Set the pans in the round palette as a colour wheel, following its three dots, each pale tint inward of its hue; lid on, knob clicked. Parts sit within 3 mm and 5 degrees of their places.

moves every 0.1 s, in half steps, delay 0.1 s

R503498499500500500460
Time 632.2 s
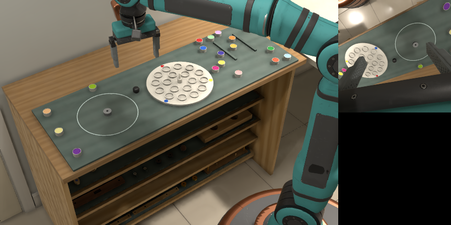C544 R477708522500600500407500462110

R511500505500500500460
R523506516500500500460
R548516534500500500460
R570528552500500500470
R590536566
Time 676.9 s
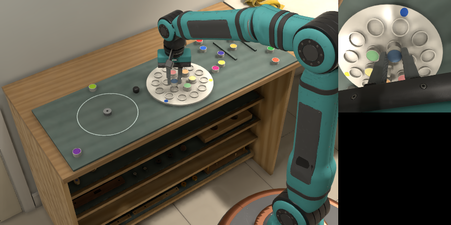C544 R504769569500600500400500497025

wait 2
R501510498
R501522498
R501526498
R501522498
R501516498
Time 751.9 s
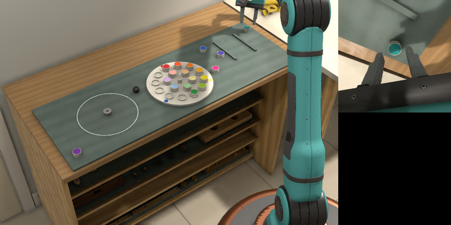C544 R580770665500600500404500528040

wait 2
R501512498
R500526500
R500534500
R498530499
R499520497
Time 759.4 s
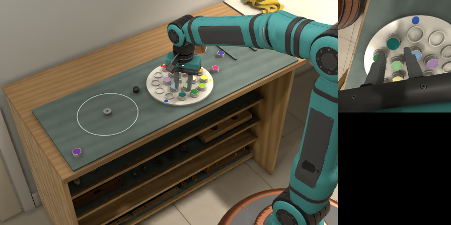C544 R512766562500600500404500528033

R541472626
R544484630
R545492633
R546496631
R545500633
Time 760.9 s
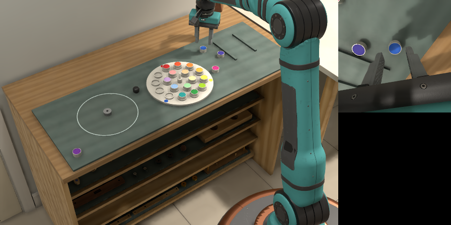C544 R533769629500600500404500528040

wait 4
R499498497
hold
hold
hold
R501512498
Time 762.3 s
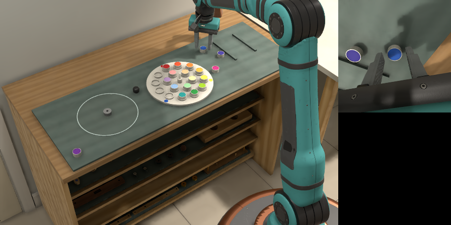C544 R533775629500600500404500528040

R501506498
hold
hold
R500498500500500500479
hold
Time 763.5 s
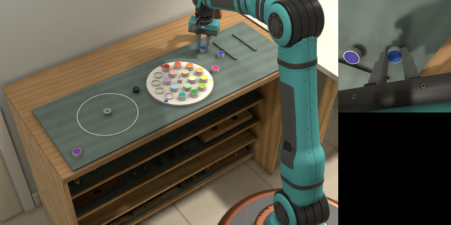C544 R533776629500600500404500528025

R471426437
R455434405
R446450387
R441470378500500500500
R440484376
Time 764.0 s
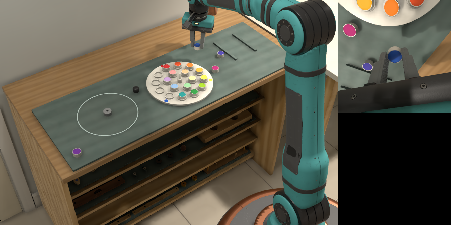C544 R525763613500600501404500528025

R441494374
R441498374
R441498374
R439498373
R440500371
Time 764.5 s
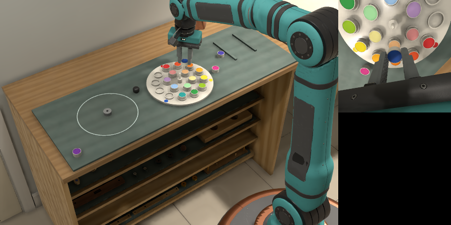C544 R512762586500600501404500528025

R441506374
R447514385
R454526402
R468532433
R483534463
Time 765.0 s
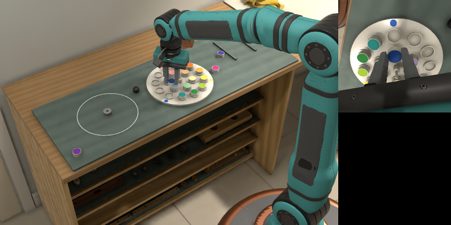C544 R501765562500600501404500528025

R495524487
hold
hold
hold
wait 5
R502510501
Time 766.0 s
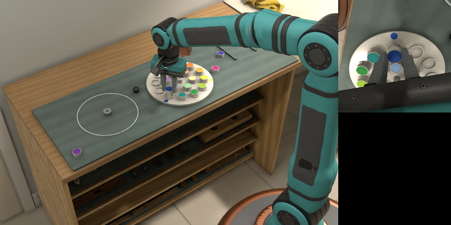C544 R499769559500600500404500528025

R502520501
R502524501
R502520501
R503514499
R503512499
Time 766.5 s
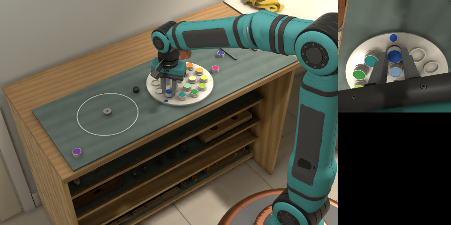C544 R499773559500600500404500528025

hold
hold
hold
R502498501500500500510
R502498501500500500508
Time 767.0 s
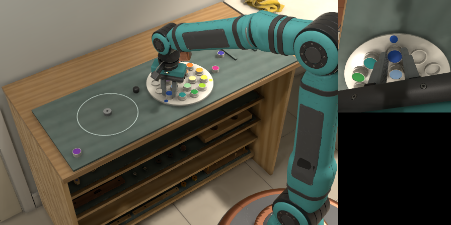C544 R500774559500600500404500528029

R503494499
R503478499
R507458503
R526440528
R551432556
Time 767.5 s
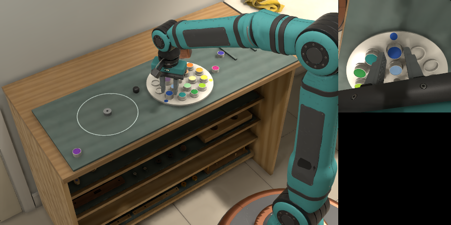C544 R500771560500600500404500528033

R573442584500498500500
R584458598500498500507
R589476605
R592488609
R594494610503498499500
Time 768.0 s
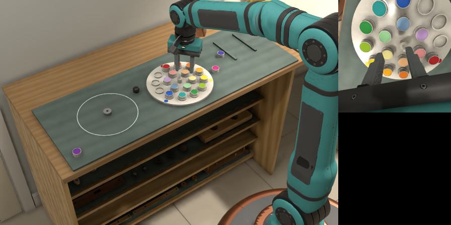C544 R515761579499600499404500527040

R594498610
R594498610
R594500610501498498500
R594502608
R591510606501498498500
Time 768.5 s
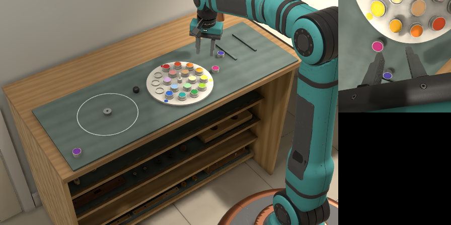C544 R534761602499600500403500526040

R583522595
R570538580501498498500
R547544554
R525542527
R509528509
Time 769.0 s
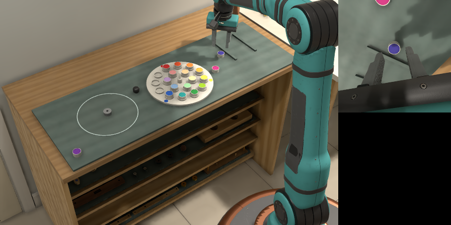C544 R549767620500600500403500525040

hold
R500500500502500501500
hold
hold
R499498497
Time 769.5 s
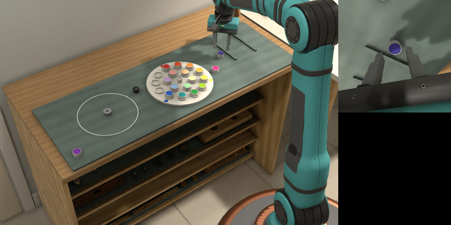C544 R550770621500600500403500525040

hold
hold
R497498496
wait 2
R501498498
hold
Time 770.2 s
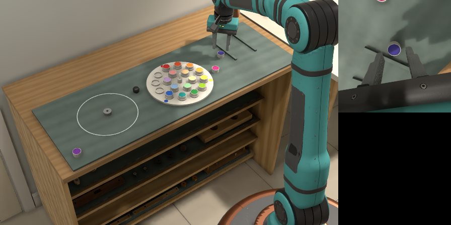C544 R549770621500600500403500525040

hold
R503512499
R503526499
R503534499
R503530499
R501520498
R500512500
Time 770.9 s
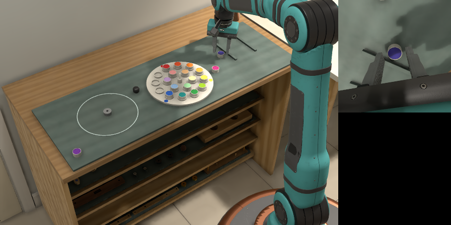C544 R550775621500600500403500525040

R500506500
hold
hold
R501498498500500500479
hold
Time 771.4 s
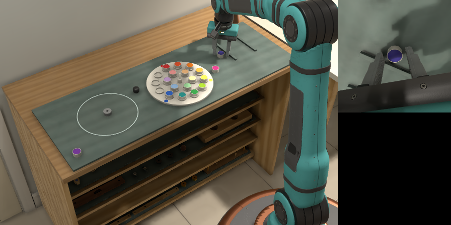C544 R550777621500600500403500525040

hold
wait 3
R499496497500500500490
R499494497
R499478497
R495458493
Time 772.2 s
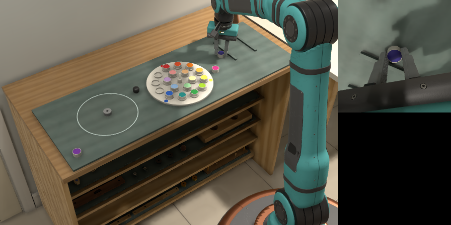C544 R550777621500600500403500525025

R473436474
R447426450
R420434426
R407452413
R399472407
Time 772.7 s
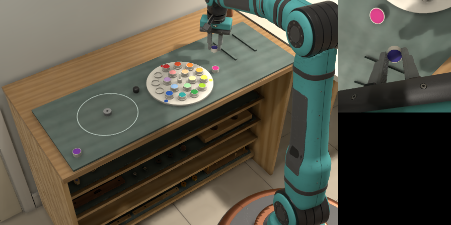C544 R540764612500600501403500525025

R395486405
R393494404
R394496402
R396498403
R396498403
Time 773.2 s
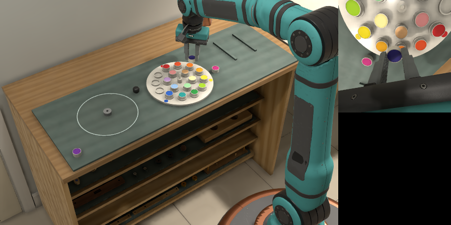C544 R518762592501600501403500525025

R396502403
R395506405
R403514411
R417524424
R444534446
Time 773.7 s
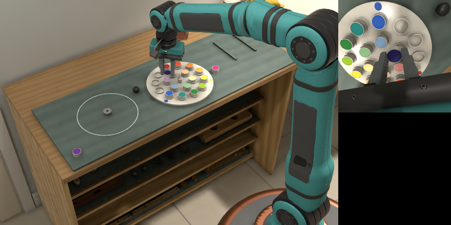C544 R496763572500600501403500525025

R470536470
R490526489
hold
hold
hold
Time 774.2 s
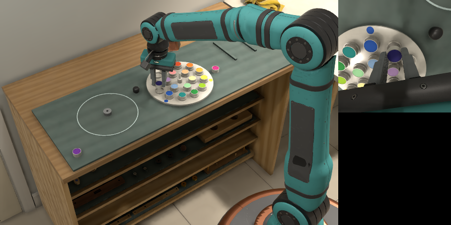C544 R491769567500600500403500525025

hold
hold
R504496500
R506496501
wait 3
R500510500
R500520500
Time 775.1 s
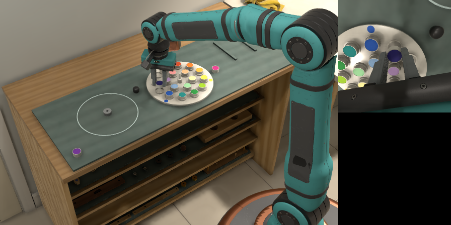C544 R491769567500600500403500525025

R500526500
R503522499
R503516499
R503510499
hold
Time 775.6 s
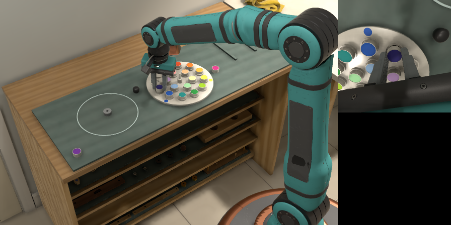C544 R491774567500600500403500525025

hold
hold
R501498498500500500510
R501498498500500500508
hold
hold
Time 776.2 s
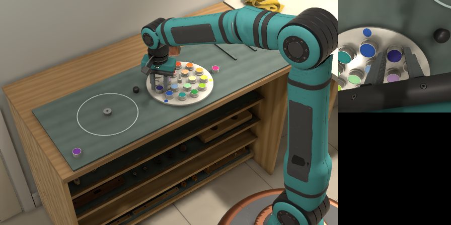C544 R491775567500600500403500525033

R503494499
R501478498
R495460491
R471452464500504500500
R444456433500510500500
R420468408500514500500
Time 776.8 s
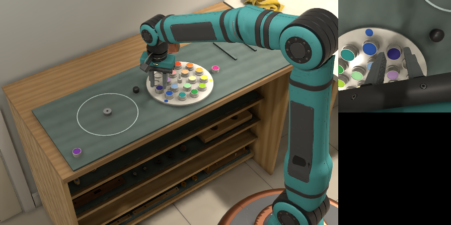C544 R489770565500600500403500525033

R410478397500516500507
R407488393500516500500
R406494392499516502500
R406496390499516502500
R406498392499516502500
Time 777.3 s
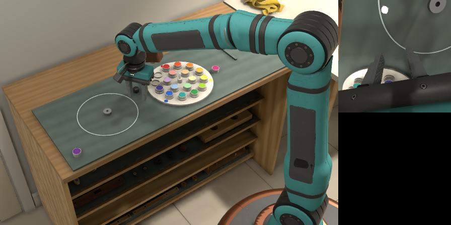C544 R471766544501600501407500536040

R406498392499516502500
R407500393499516502500
R408498391497516501500
R406498390497516501500
R406498392497516501500
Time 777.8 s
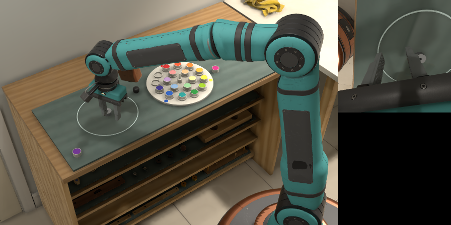C544 R451765521500600501412500547040

R407500393499516502500
R413506400499516502500
R424512410499516502500
R445518438
R469524463
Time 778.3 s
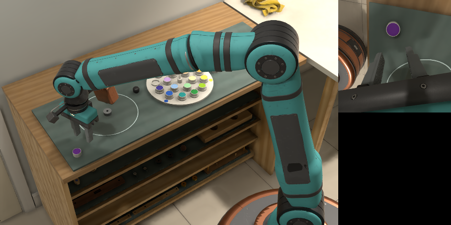C544 R432766499500600501418500557040

R487518485
hold
hold
hold
R503512499
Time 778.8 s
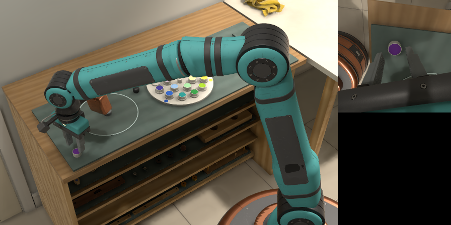C544 R427770495500600500419500559040

R501524498
R501532498
R500528500
R503520499
R503512499
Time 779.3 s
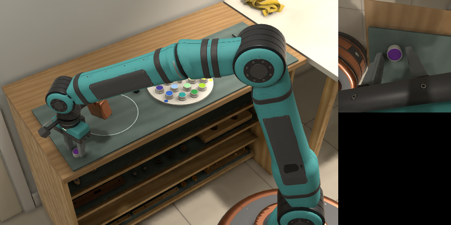C544 R427775495500600500419500559040

R503504499
hold
hold
R503496499500500500479
hold
hold
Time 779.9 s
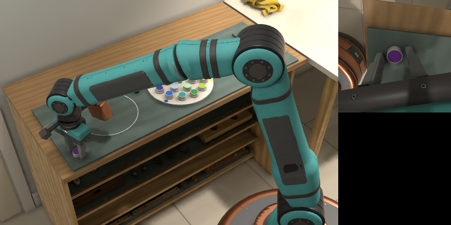C544 R427777495500600500419500559036

hold
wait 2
R502478501500500500490
R505458507
R525438530
R547434558
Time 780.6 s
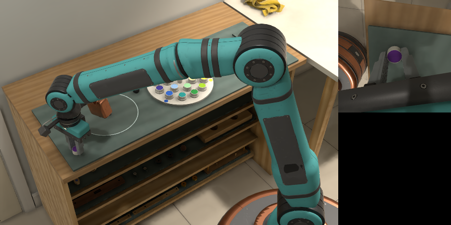C544 R428773495500600500419500559025

R566442585
R576456599
R580474605
R583486609
R585494610
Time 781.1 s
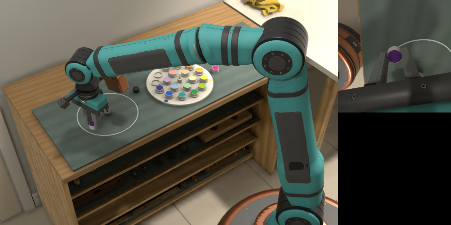C544 R441763514499600499419500559025

R585496610
R585498610
R584498612
R586498612
R586498612
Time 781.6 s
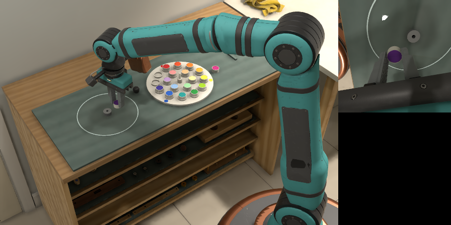C544 R459763538500600499419500559025

R584496612
R584498612
R584500612
R585502610
R577508602
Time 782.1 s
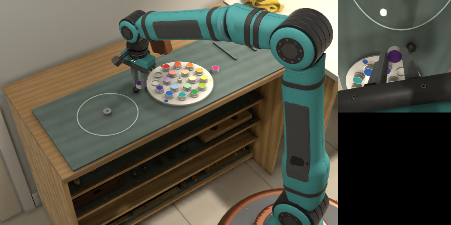C544 R476763562499600499419500559025

R568516589
R546524562
R527528535
R512520512
R505510503
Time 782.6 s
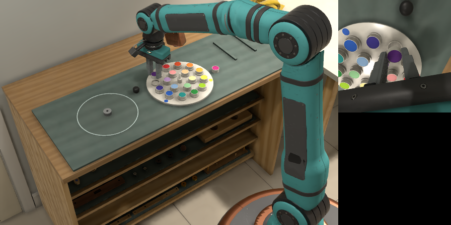C544 R487768577500600500419500559025

hold
hold
hold
R501510498
R501522498
R501528498
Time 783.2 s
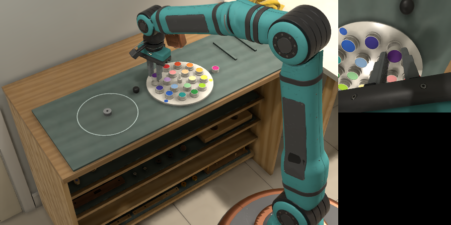C544 R487769578500600500419500559025

R502522501
R503516499
R503512499
hold
hold
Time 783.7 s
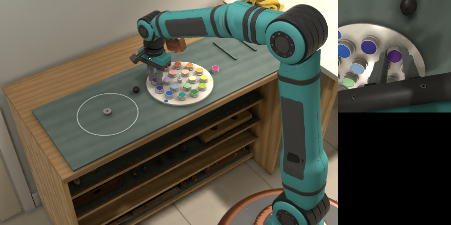C544 R487774578500600500419500559025

hold
R503498499500500500510
R503498499500500500508
hold
hold
R501494498
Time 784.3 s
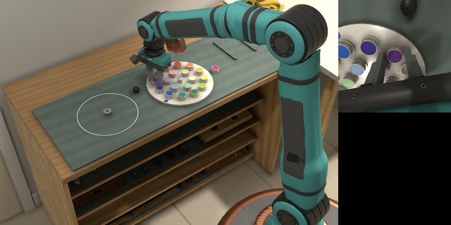C544 R487775578500600500419500559033

R501480498
R506462501
R531440510
R559428520
R590432530
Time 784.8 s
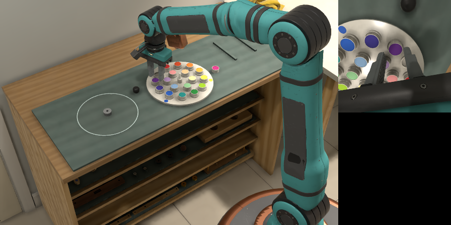C544 R489768578500600500419500559033

R610446535500502500507
R621468539
R627480541
R628490542
R630496543
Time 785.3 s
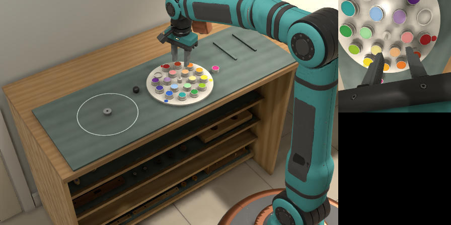C544 R513759587499600500419500559040

R628506542
R624516542
R610534535
R586548528
R554550517
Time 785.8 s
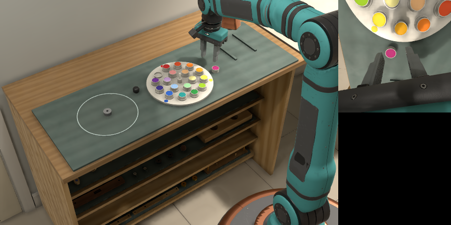C544 R538763596499600500419500559040

R527542509
R508524502
hold
R501502498
hold
